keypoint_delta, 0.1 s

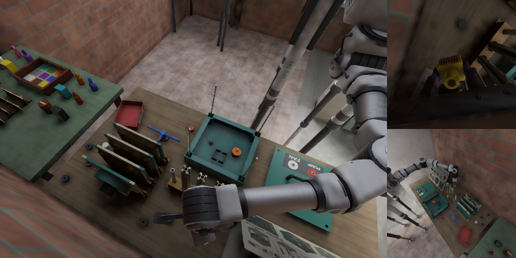R 25 587 69, 0 100 1, -30 -1 96, 45. Base. Camera 748, 3 84 54, 100 -3 0

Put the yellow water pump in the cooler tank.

R503442504498500508501500493 B500500500
